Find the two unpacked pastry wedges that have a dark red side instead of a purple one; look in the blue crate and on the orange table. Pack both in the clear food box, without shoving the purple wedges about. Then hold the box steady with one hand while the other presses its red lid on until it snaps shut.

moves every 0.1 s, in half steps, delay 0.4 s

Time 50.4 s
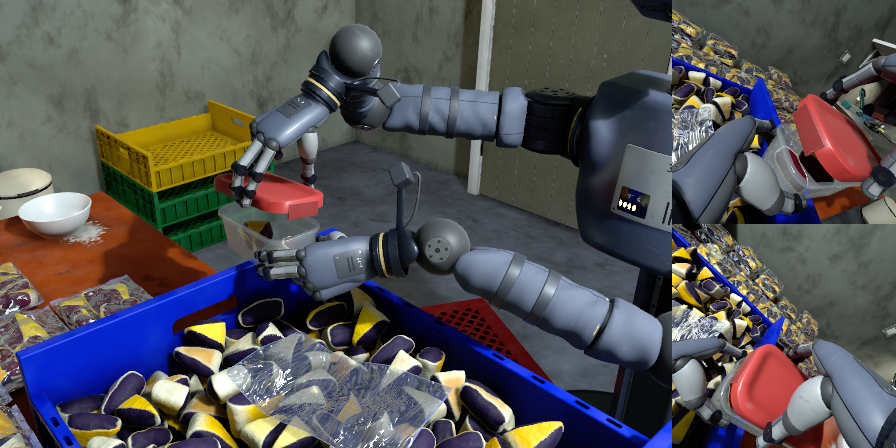C527 R479596464479598502424485437096t515489623i523602625m507601626r490542556l478542551e512590550 L482616458438531572576501565071t515497624i524411625m506411625r490457556l478458550e603627413

R502514499
R502510495503500503500
R504508494506502504500
R502508495508502504500 Lt503485500i499511500
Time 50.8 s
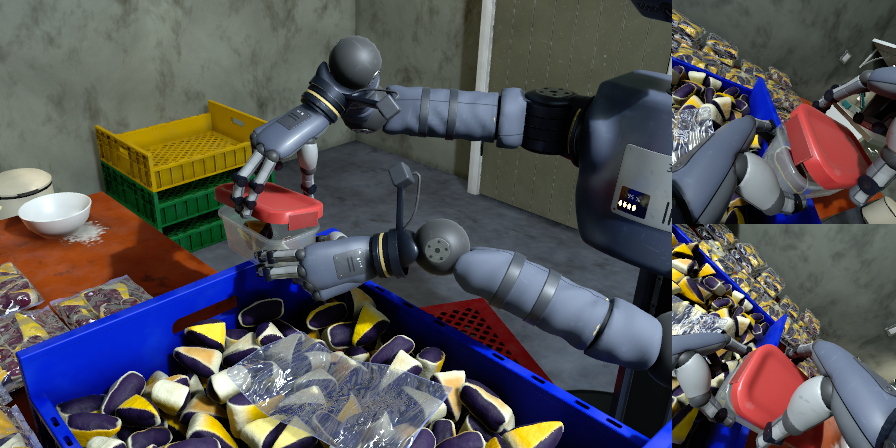C527 R479601464479598502424484437096t515489623i523602625m507601626r490542556l478542551e513593552 L482616458438531572576500565071t515497624i524411625m506411625r490457556l478458550e603627413

R498510494510502503500
R494510494508500499500
R492510494507500496500
R492514496508500491500t503509502i501496501m499496500r500501500
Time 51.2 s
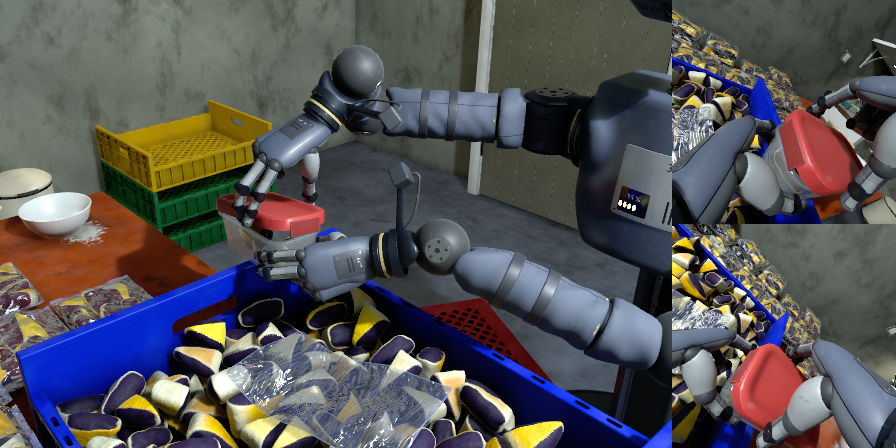C527 R479603464477597504424484437096t514489623i523602625m507601626r490542556l478542551e512593551 L482616458438531572576500565071t514497624i524411625m506411625r490457556l478458550e603627413

R495512498511500488500
R499508498511500488500
R502506499508500491500
hold
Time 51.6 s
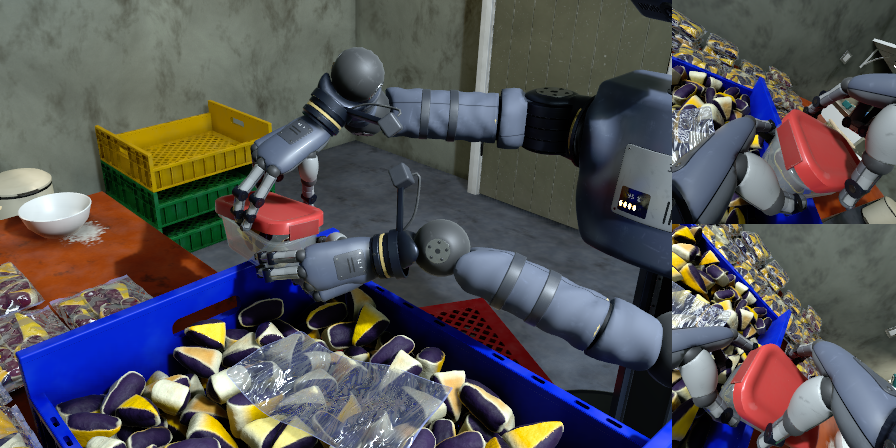C527 R478604463478597509424489436096t514489623i523602625m507600626r490542556l478542551e512593548 L482616458438531572576501565071t515497624i524411625m506411625r490457556l478458550e603627413

hold
Rt499505502i500497501m499496500
R500502500t500502500i500499500m500499500
Rt500499500i500501500m500501500
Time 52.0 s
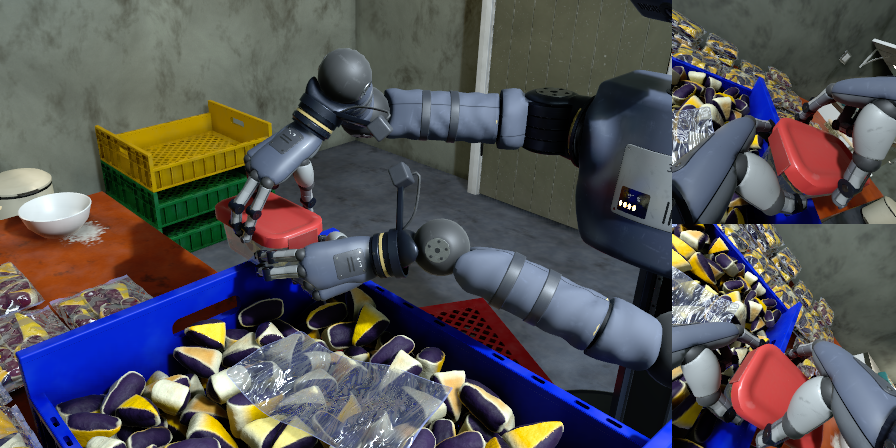C527 R478606463486598516423499436096t516490623i524602625m506600626r490543556l478542551e512592544 L482616458438531572576501565071t515497624i524411625m506411625r490457556l478458550e603627413

Rt500499500i500502500m500502500
Rt500497499i500501500m500504500
Rt500497499i500503499m500504500
Rt500499500i500501500r500500503l500499503
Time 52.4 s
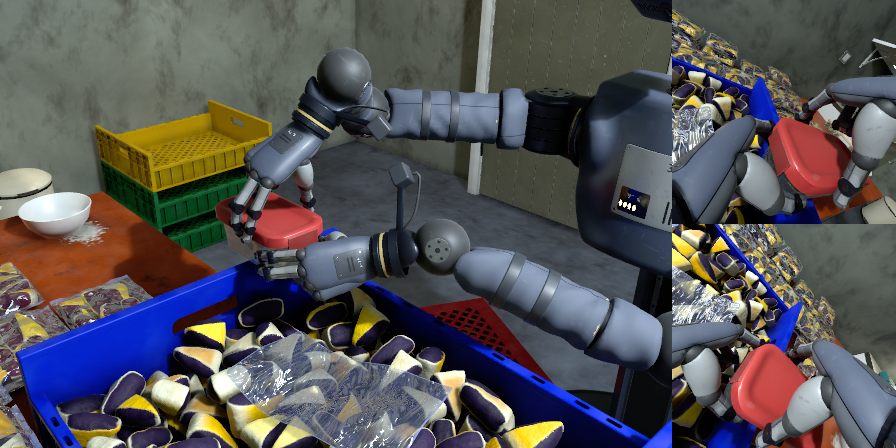C527 R478607463486598516423500436096t516489623i524603625m506601625r490543556l478542551e512592544 L482616458438531572576501565071t515497624i524411625m506411625r490457556l478458550e603627413

Rt500501501r500499504
Rt500502501m500501500r500498507l501498506
Rt500502501i500498501r500499504l501499503
R500496500t500502501r499501504
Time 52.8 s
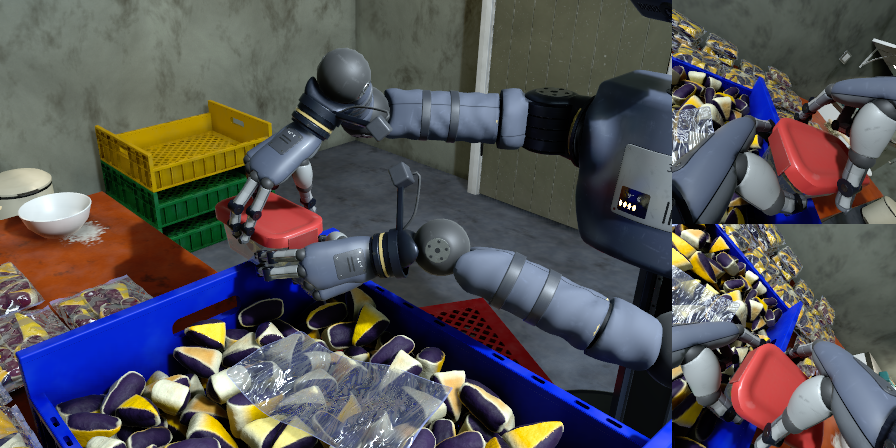C527 R478607463486598516423500436096t515485622i524607624m506605626r490543556l478541551e512592544 L482616458438531572576501565071t515497624i524411625m506411625r490457556l478458550e603627413

R500478500i499498501r500500502l500500502
R497458499498500501500t500503501r500500502
R484450497485498501500
R468456492472498499500r500499501l500500502
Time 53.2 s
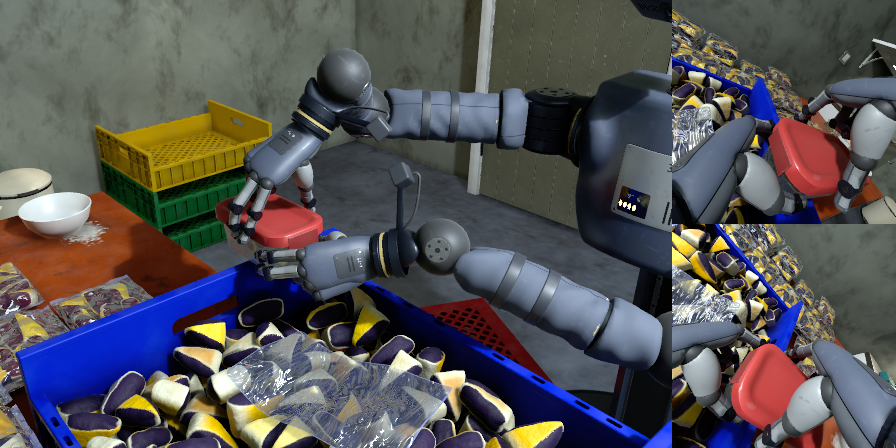C527 R478607463486598516423500436096t515486622i524607624m506606626r490541562l479539556e512592544 L482616458438531572576501565071t515497624i524411625m506411625r490457556l478458550e603627413

R455468492466498499500t499500500i501501500r500499501
R453480493465496502500t500499500
R455490492463496502500r500500501e503518535
R461498492466496501500i500501500
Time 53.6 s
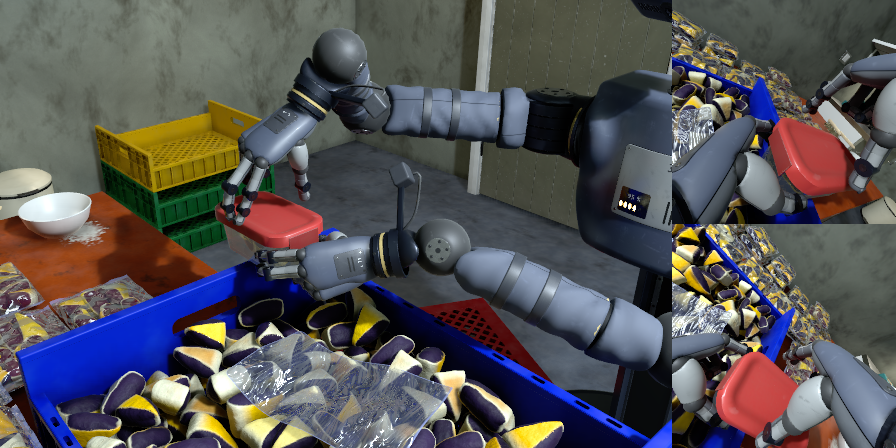C527 R476599462486599509424495435096t515488623i523604625m506606626r490541565l478539558e512590543 L482616458438531572576501565071t516497624i524411625m506411625r490457556l478458550e603627413

R475516496479498501500
R490532497
R499532498498500501500
R502528499
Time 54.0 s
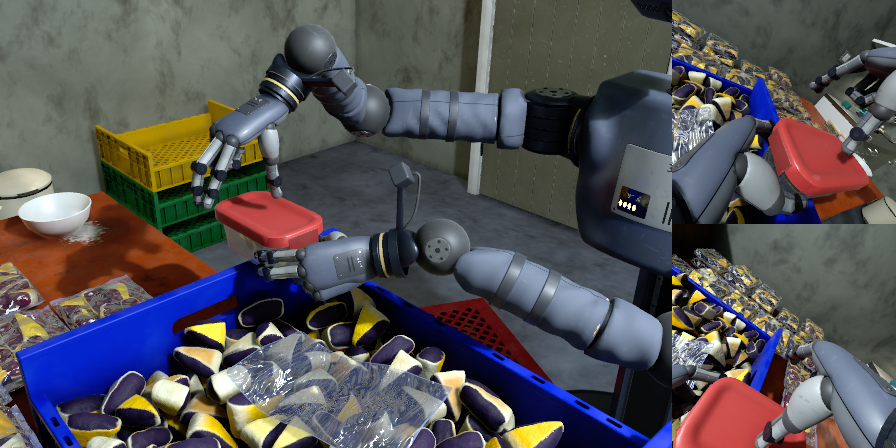C527 R466595459486598483425478437096t515488623i524605625m506606626r490540566l478539559e512593548 L482616458438531572576501565071t516497624i524411625m506411625r490457556l478458550e603627413

R501526502
R501536502
R498544501
R497552499t500499500
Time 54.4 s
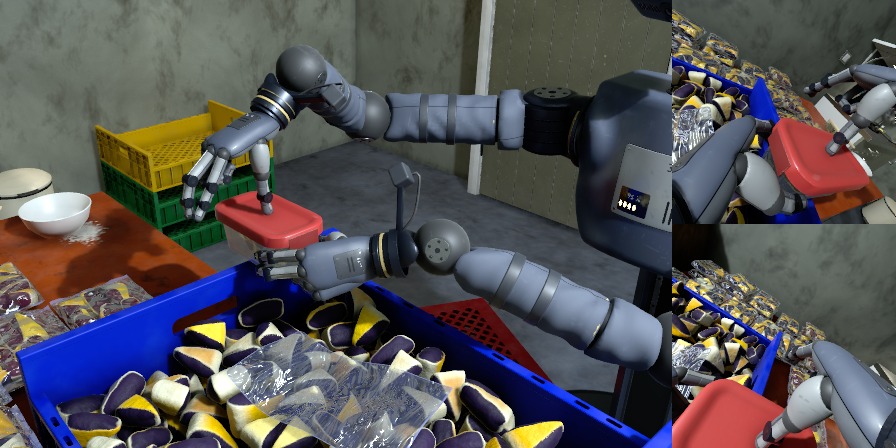C527 R464600458486596477426474438096t516487623i524604625m506606626r490541566l478539559e513597552 L482616458438531572576501565071t515497624i524411625m506411625r490457556l478458550e603627413

R497552499
hold
R494552500t501497499
Rt501496499
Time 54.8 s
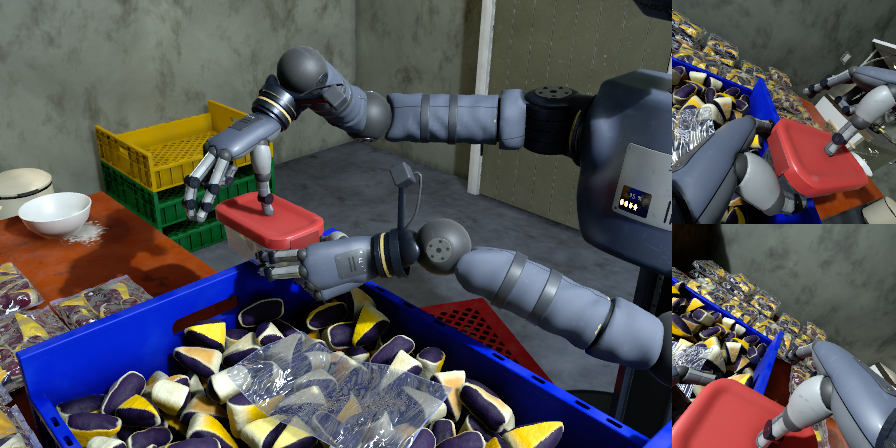C527 R464600458487596477426475438096t515489623i524604625m506606626r490541566l478539559e513597552 L483616458438531572576501565071t515497624i524411625m506411625r490457556l478458550e603627413

R492548501
R492528501t502495499
R494504502t502495498
R502478506496502501500t501494498
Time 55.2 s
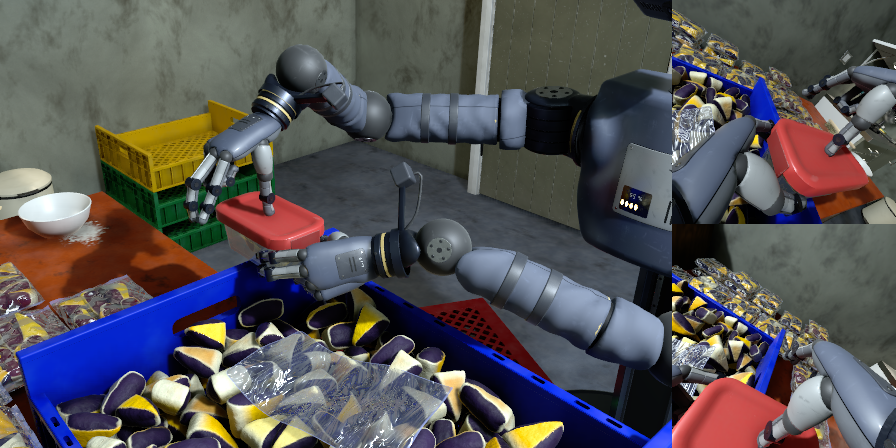C527 R465601458488597478426477437096t514490624i524604625m506606626r490541566l478539559e512597552 L483616458438531572576501565071t515497624i523411625m506411625r490457556l478458550e603627413

R515458514500500494500
R532472525505498484500t499500500 Lt501485500
R541506534510498473500t500503501
R535536535510498473500 L500502500
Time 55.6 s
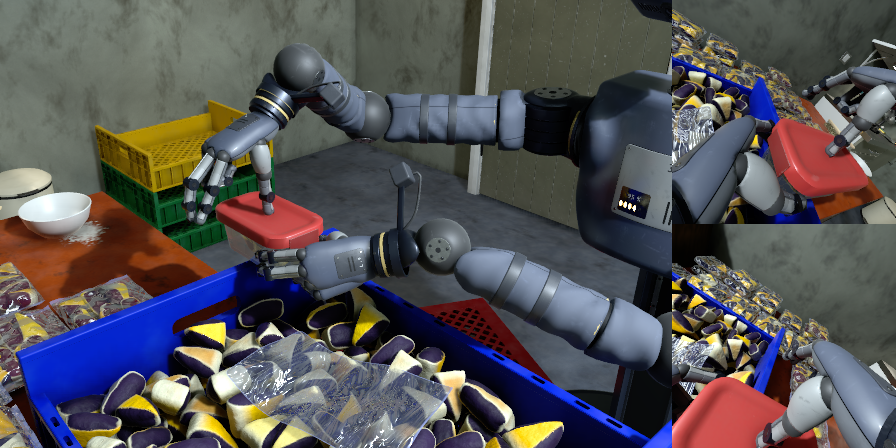C527 R464600459489597479425478437096t516488623i524604625m506606626r490541566l478539559e512597551 L482616458438531572576501565071t515497624i524411625m506411625r490457556l478458550e603627413

R528548526507498478500t500502501
R518548515506500487500e505512520
R508538504502500495500e503506516
R502522499
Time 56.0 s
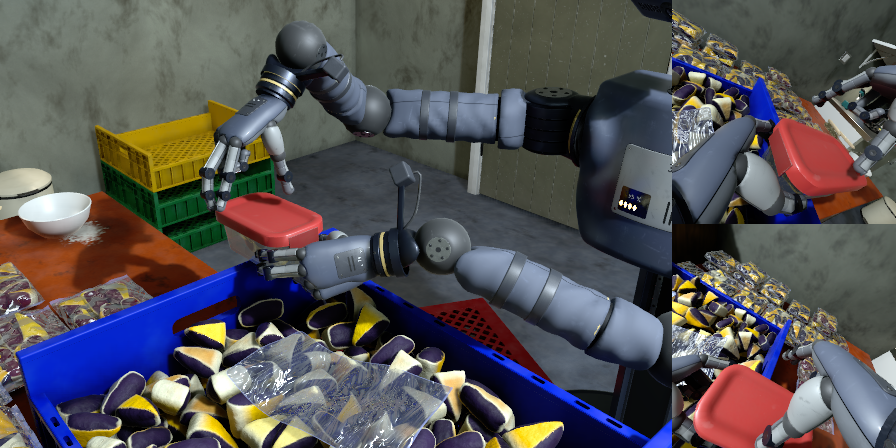C527 R471598465503599484423492436096t515487623i524604625m506606626r490541566l478539559e513594552 L482616458438531572576501565071t515497624i524411625m506412625r490457556l478458550e603627413

hold
Ri500501500
hold
Rt500502501i500499501m500496500
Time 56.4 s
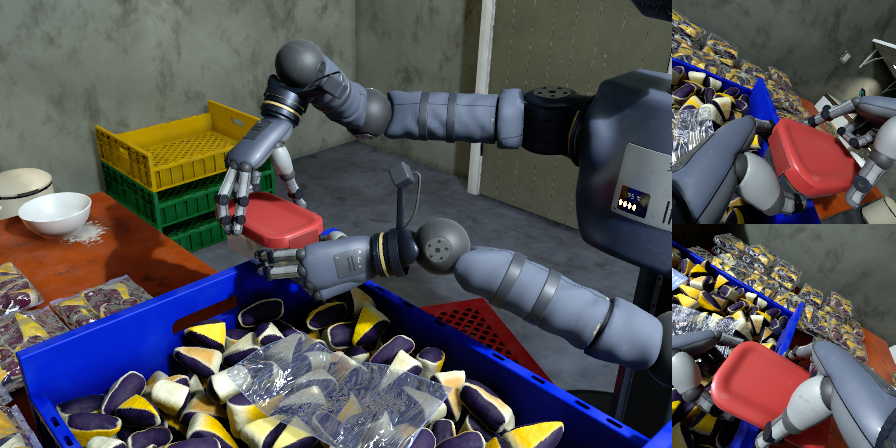C527 R474607467511598487423500436096t515488623i524605624m506606626r490541566l478539559e513597556 L482616458438531572576501565071t515497624i524411625m506412625r490457556l478458550e603627413

Rt500501500i500499500
Rm500496500
R500500500m500496500
Rm500496500
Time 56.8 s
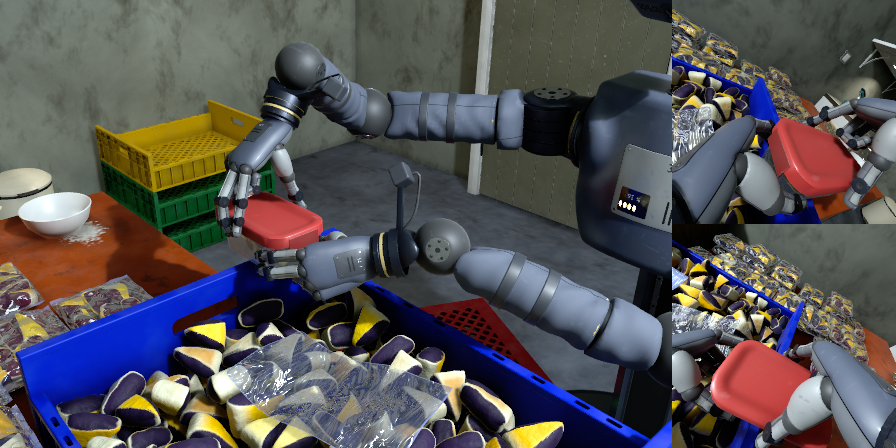C527 R474607468511598487423500436096t515487623i524606624m506606626r490541566l478539559e513597556 L482616458438531572576500565071t515497624i524411625m506411625r490457556l478458550e603627413

Rm500496500
Rt499509503i500498501m500499500
Rt499515503i500496501m500498500r500500498l501500499
Rr500500497l501500498
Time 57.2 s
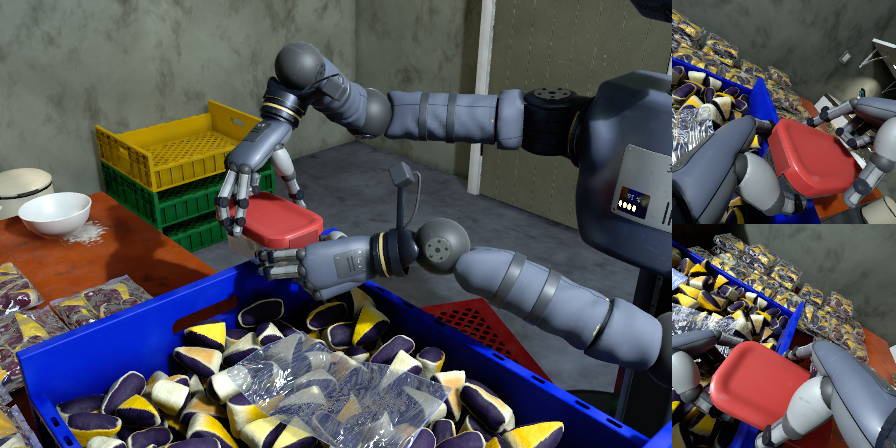C527 R474607467511598486423500436096t516487623i524604625m506601625r490541566l478539559e513597556 L482616458438531572576500565071t515498624i524411625m506412625r490457556l478458550e603627413

Rt500515503m500495500l501500497
Rt501516504i499496501m500493500r500500497
Ri499495502r500500497l500500498
Rm500492501l500500498
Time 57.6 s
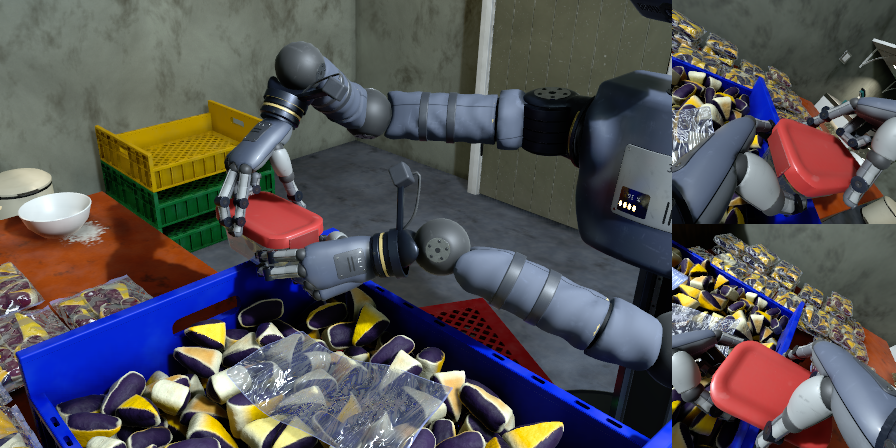C527 R475607468511598487423500436096t515488623i524604625m506601625r490541565l479539559e513597556 L482616458438531572576500565071t515498624i524411625m506412625r490457556l478458550e603627413

Rt500516505i500494502r500500497l500500498
hold
R499498498r500501498l500501498
R499494498
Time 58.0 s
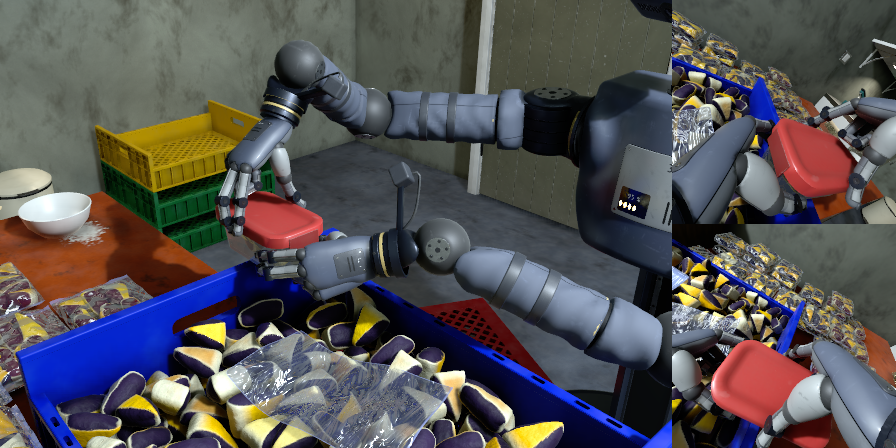C527 R475607468512598487424501436096t515489622i524605625m506602625r490540561l479539556e513597556 L482616458438531572576501565071t515498624i524411625m506412625r490457556l478458550e603627413

R499494498
Rt501518504i499493502m499492500r499501498l500501499
hold
R500496500
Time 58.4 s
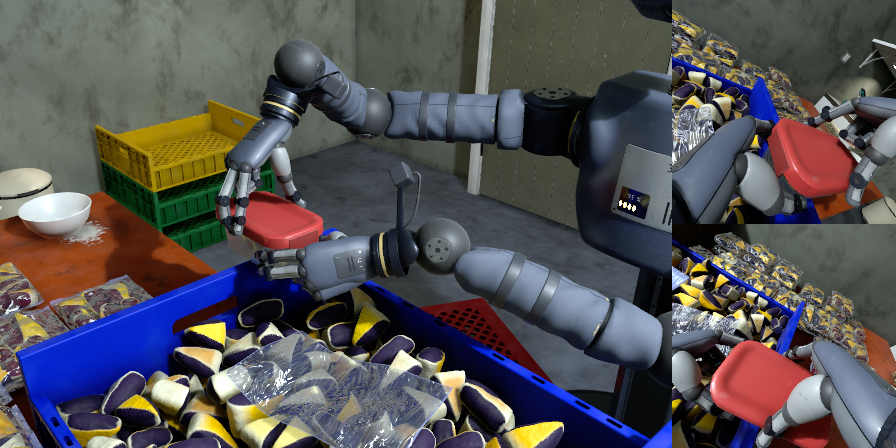C527 R475606468512598487424501436096t515489622i524604625m507602625r490541559l479540553e513597556 L482616458438531572576501565071t515498624i524411625m506412625r490457556l478458550e603627413

Rt500518505r500501499l500501499 Lt502489500i499508500m499503500
Lt501496500i500503500m500501500
Lt500501500i500499500m500499500
Lt500503500i500498500m500498500
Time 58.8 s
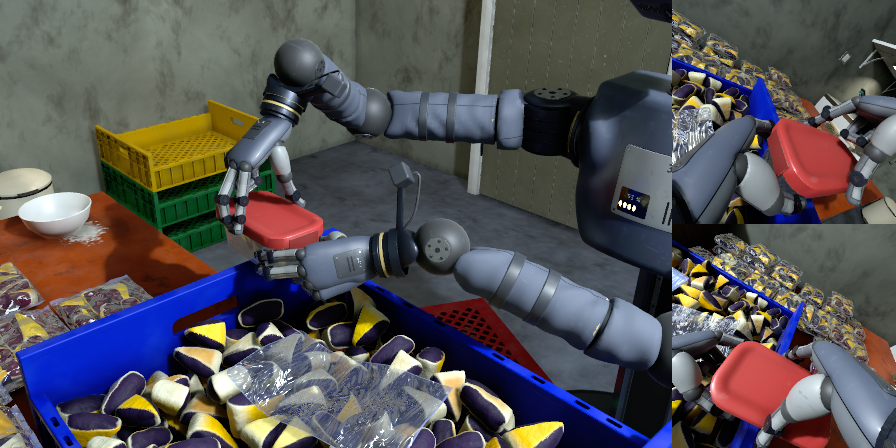C527 R475606468512598487424501435096t516490622i524603625m506601625r490542557l478541552e513596556 L482616458438531572576501565071t514497624i524411625m506411625r490457556l478458550e603627413

Lt501504500i500497500m500497500
Lt501505500i500497500m500497500
Lt501511500i499488500m500487500r500501502l501502504
Rt498517504i500494502m501491501r500501499 Lt501511499i499490500m500486500r500502506l500501503
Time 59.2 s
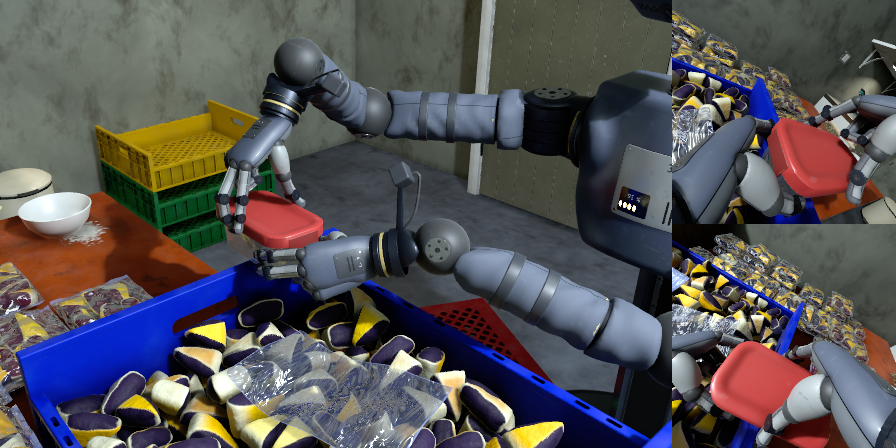C527 R475606468512598487424501435096t516490622i524603625m506601625r490543557l478542551e513596556 L482616458438531572576501565074t514498624i525409625m506409625r490457556l478458550e603627413

Lr500501504l501502506
Li500497499m500496499l500501503
Lr500500502l501502503
Ll501501503
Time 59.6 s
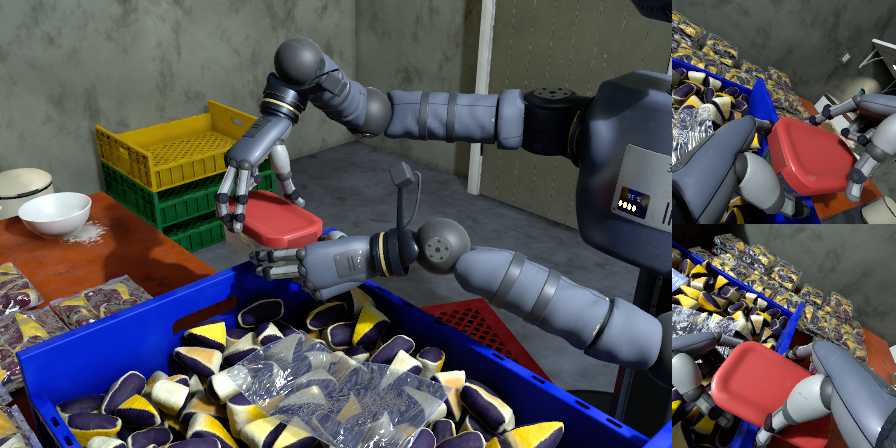C527 R474605468511598487423500436096t516491623i523604625m506602625r490543557l478542551e513596556 L482616458438531572576501565093t514508624i524399626m507400626r490458557l478459552e603627413

Rt501515502m500491500 Lr500500502
Lr500500502
R500498500 Lr500500502
R500494500 Lr500500502l500499501
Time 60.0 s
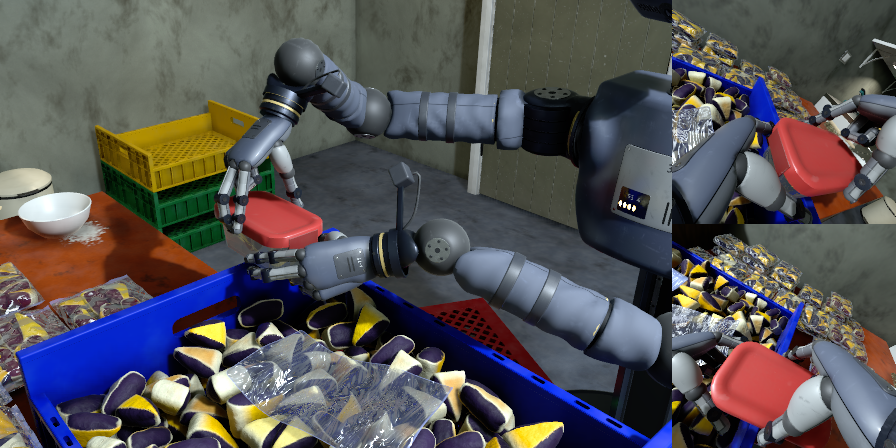C527 R474606468511598487423500436096t514492624i524604625m506601626r490543556l478542551e513596556 L482616458438531572576500565096t515512623i524394624m507393625r490459562l478461557e603627413

R500490500
R502490499 Lr500501501
Lr500501501
hold
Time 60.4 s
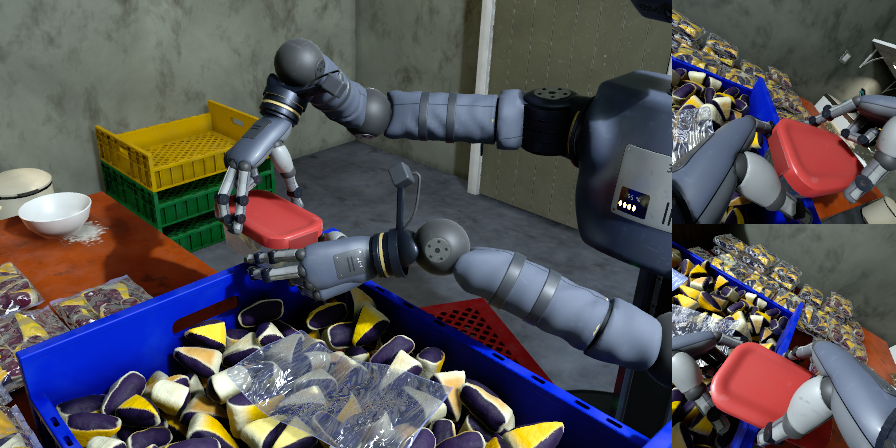C527 R474606468511598487423500436095t515492624i524603625m506601626r490543556l478542551e513596556 L482616458438531572576501565096t515512623i524394624m507393625r490459564l479462559e603627413

hold
R489490512 L515494482e512490475
R477482527 L530488464e526484451
R459480541 L543480447e536484439
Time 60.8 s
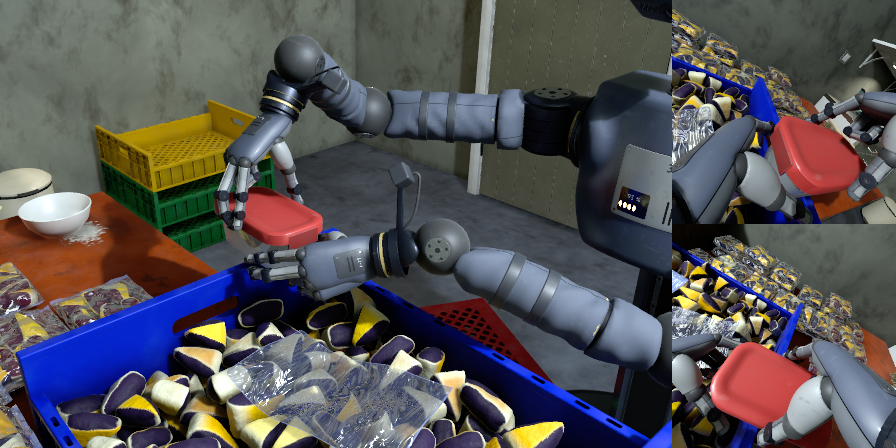C527 R474605467511598487423500436095t515492624i524603625m506601626r490543556l478542551e513596555 L482616458438531572576501565096t515512623i524394624m507393625r490460566l479461560e603627413

R441488550t502515503i499493502 L549472445
R423494558500498500500 L547460446
R415500561 L543448452
R414508563 L538440455
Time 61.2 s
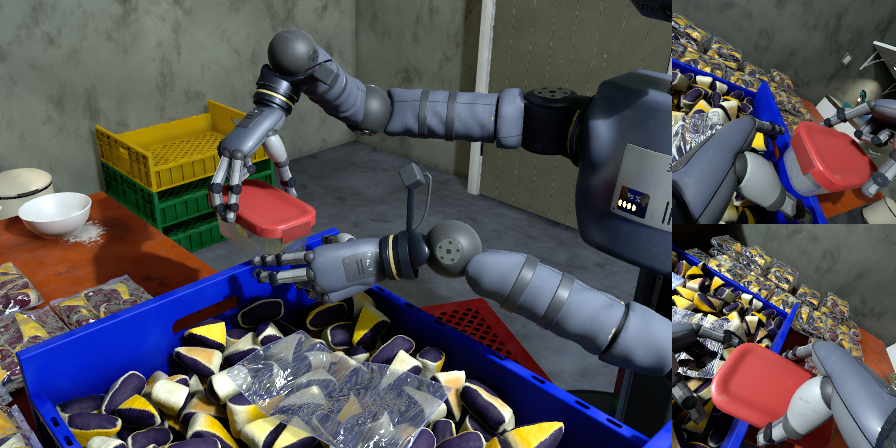C527 R471602471511598487424500436095t515492624i524603625m506601626r490543556l478542551e513595556 L486615453438531572576501565096t515512623i524394624m507393625r490460566l479461560e606625408

R419520559 L534438459
R437550545 L531446466
R458580527 L523458475
R479600513t499515503i500494502 L512476485
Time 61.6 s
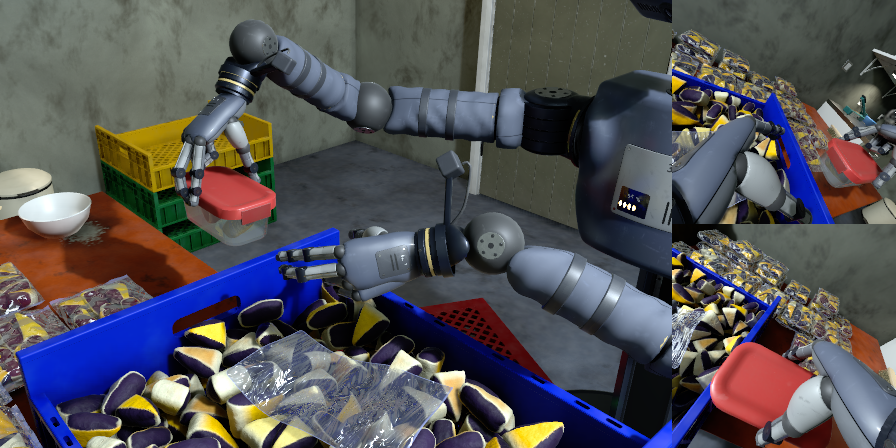C527 R454602483512598487424500435096t516491624i524603625m506601626r490543556l478542551e514594557 L496606442438531572576501565096t515512623i524394624m507393625r490460566l479461560e614622396

R494606506e510540530
R501602502e510532528
R502594499500498500500
R502576499
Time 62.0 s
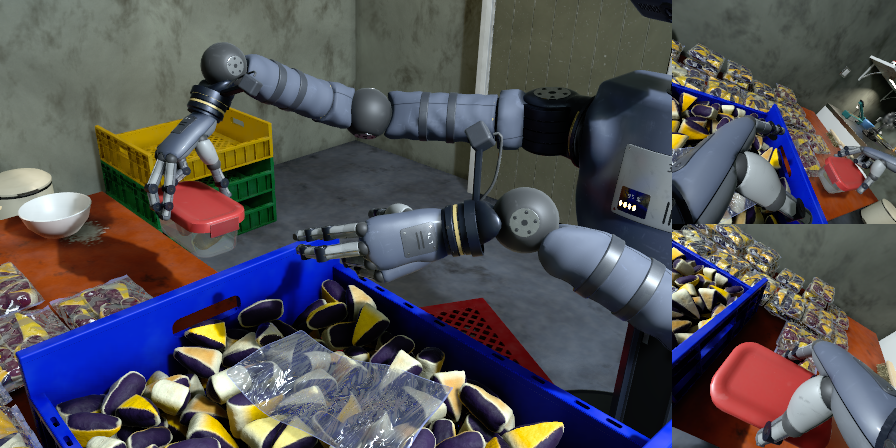C527 R442614492512598487424500435096t516491624i524603625m506601626r490543556l478542551e514597557 L502595435438531572576501565096t515512623i524394624m507393625r490460566l479461560e618615390

R502558499
R500540500
R500528500
R502514499
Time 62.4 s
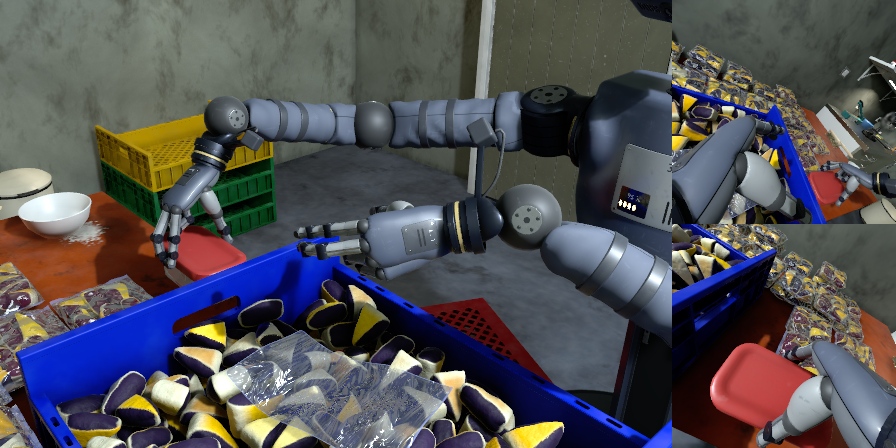C527 R442636492512598487425500434096t515491624i524603625m506600626r490543556l478542551e516604562 L502595435438531572576501565096t515512623i524394624m507393625r490460566l479461560e619614389

R502504499
hold
hold
R500500500t501513502i499495501m500493500
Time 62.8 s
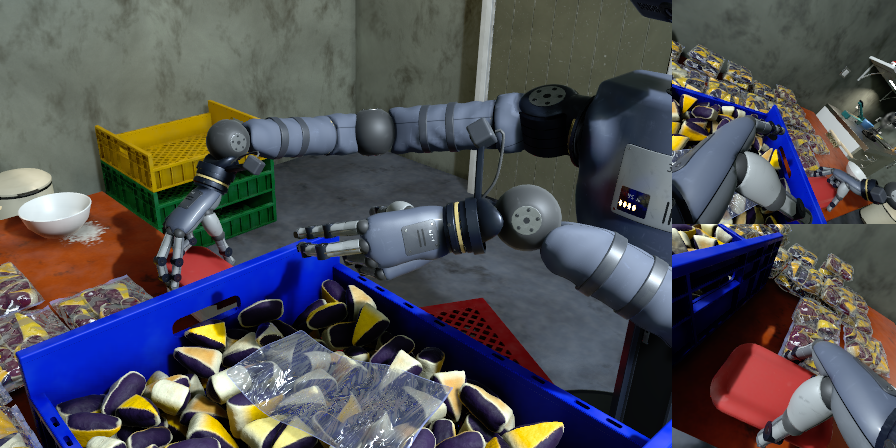C527 R442644492512598487425500434096t515491624i524603625m506600626r490543556l478542551e516608563 L502595435438531572576500565096t515512623i524394624m507393625r490460566l479461560e619614389

Rt500505501i500498500m500497500
Rt500499500i500501500m500501500
Rt500499500i500502499m500503500
Rt500499500m500504500
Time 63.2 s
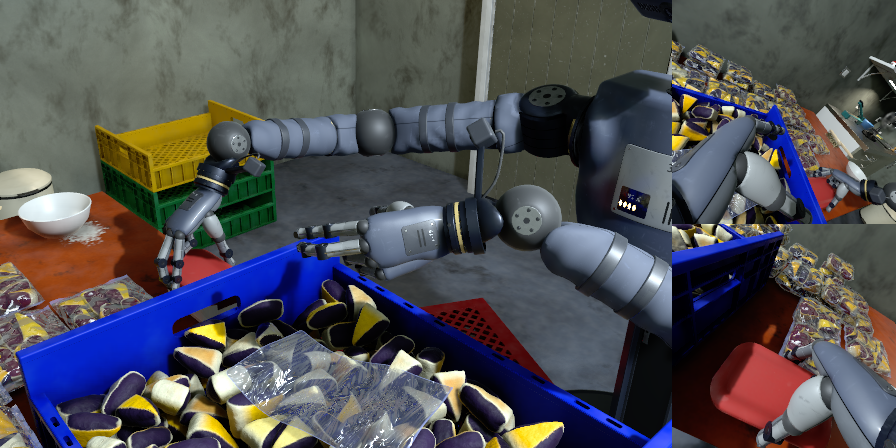C527 R442645492512598487425500434096t515491624i524603625m506600626r490543556l478542551e517608563 L502595435438531572576500565096t515512623i524394624m507393625r490460566l479461560e619614389

Rt500499500m500504500
hold
Ri501503499
Ri501504499
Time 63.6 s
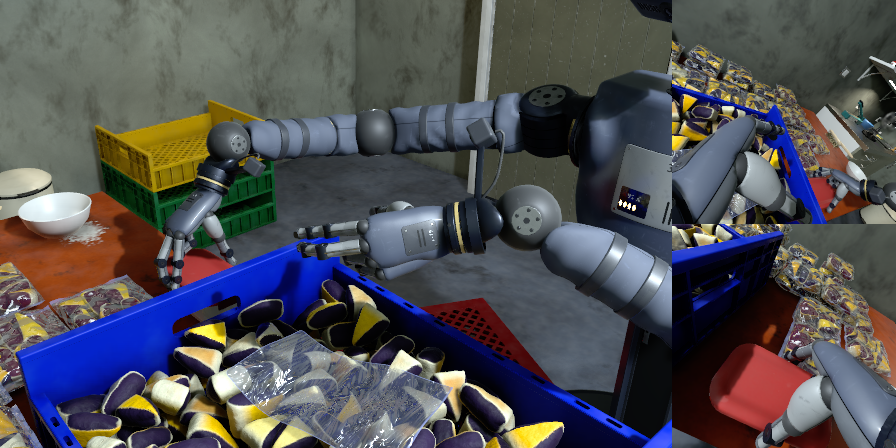C527 R442645492512598487425500434096t515487623i524603625m506602626r490543556l478542551e517609563 L502595435438531572576500565096t515512623i524394624m507393625r490460566l479461560e619614389

Ri501505499
R500498500t501501501i500503499
R500486500
R499468498i499500500
R500446500498502501500m500501500r500499501l500500501
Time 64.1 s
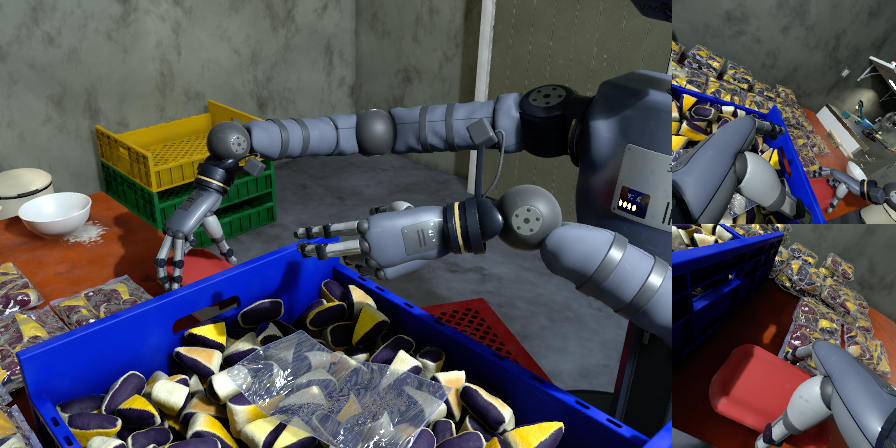C527 R442645492512598487425500434096t515486622i524602625m506605626r490543556l478542551e516608563 L502595435438531572576501565096t515512623i524394624m507393625r490460566l479461560e619614389

R502428506494502500500t499500500r500498503l500498503
R504424518482504498500t499500500i500501500r500496505l501497505
R508436531473508495500r500498506l501499504
R511450538466508493500l500500502
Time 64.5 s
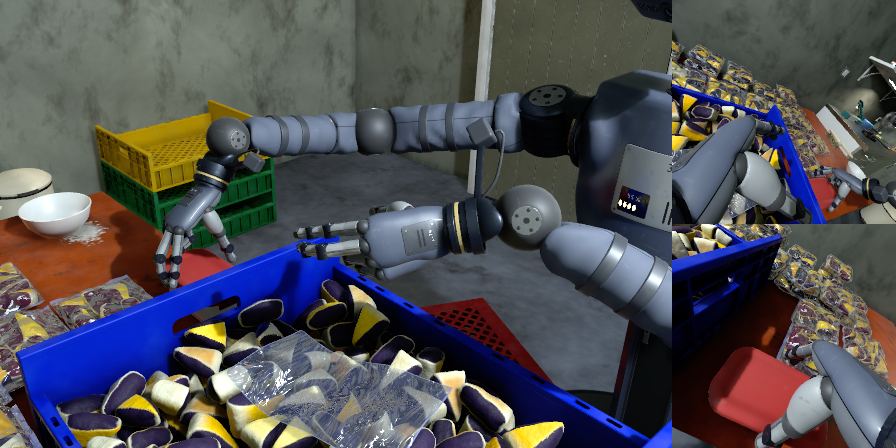C527 R442641492512598487425500434096t516487623i524605625m506605626r490543556l478542551e516608563 L502595435438531572576500565096t515512623i524394624m507393625r490460566l479461560e619614389

R511458538463508491500l500500502
R513462538464508493500r500500502
R512462536466508493500t500501500r500500502
R510468528473508495500r500500502l500500502
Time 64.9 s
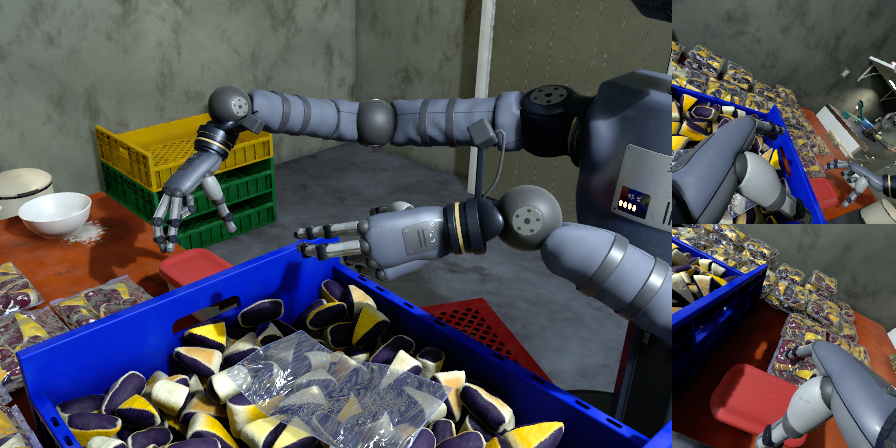C527 R443627495513596475422494437096t515487623i524605625m506606626r490540561l478540556e517604567 L502595435438531572576500565096t515512623i524394624m507393625r490460566l479461560e619614389

R507478521480506496500r500500502
R504488511489502498500l501500501
R501496504
Rl501499501
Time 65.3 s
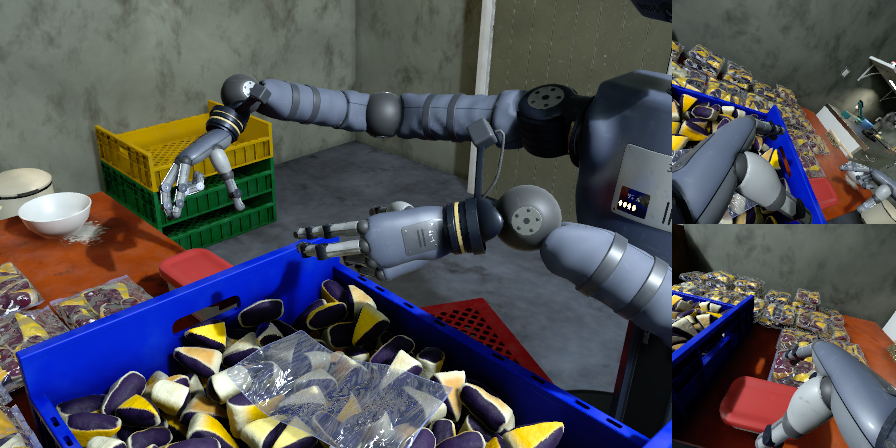C527 R446618502515586450418482445096t515487623i524604625m506606626r490540564l478540558e523604579 L502595435438531572576500565096t515512623i524394624m507393625r490460566l479461560e619614389

hold
hold
hold
hold
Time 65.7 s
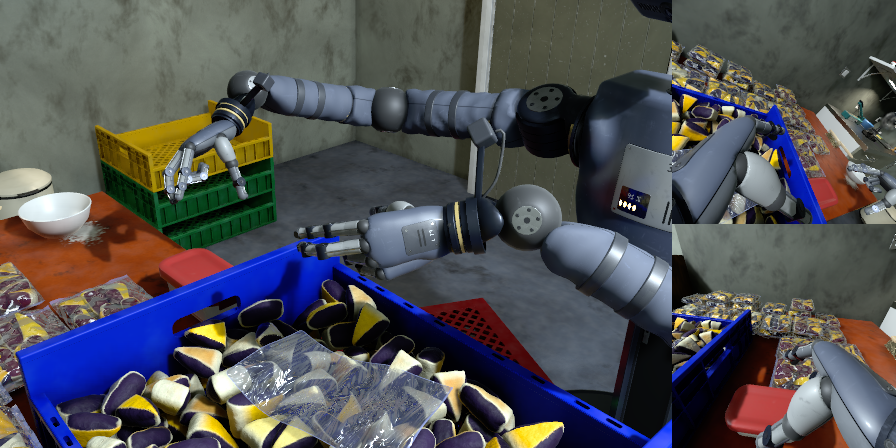C527 R446615505515580442416479449096t515488623i524604625m506606626r490540566l479540559e526603583 L502595435438531572576501565096t515512623i524394624m507393625r490460566l479461560e619614389

hold
hold
hold
hold
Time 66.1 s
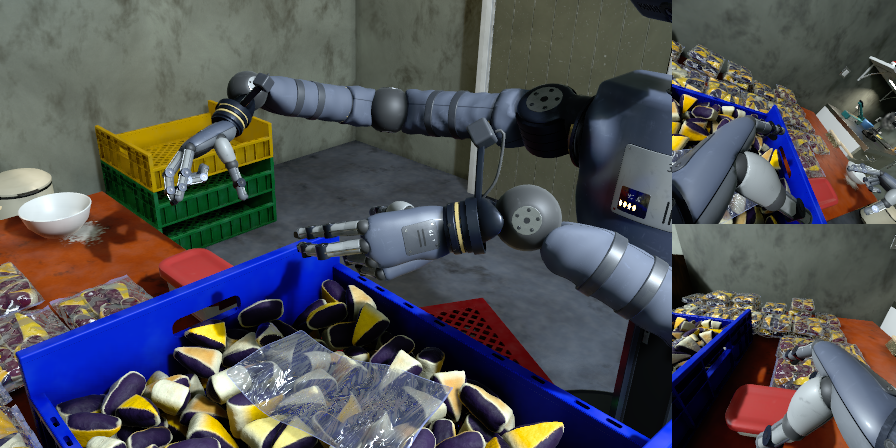C527 R446615505515580442416479449096t515488623i524604625m506606626r490540566l479539560e526603583 L502595435438531572576501565096t515512623i524394624m507393625r490460566l479461560e619614389

hold
hold
hold
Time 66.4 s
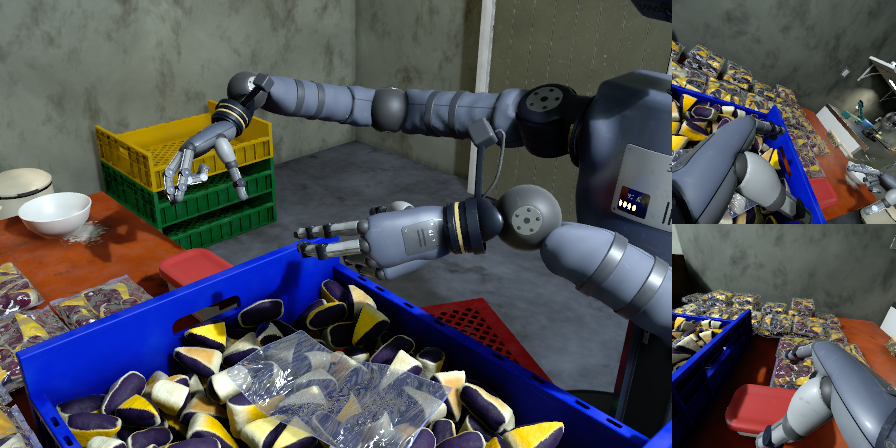C527 R446615505515580442416479449096t515488623i524604625m506606626r490540566l479539560e526603583 L502595435438531572576501565096t515512623i524394624m507393625r490460566l479461560e619614389

hold
hold
hold
hold
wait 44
done
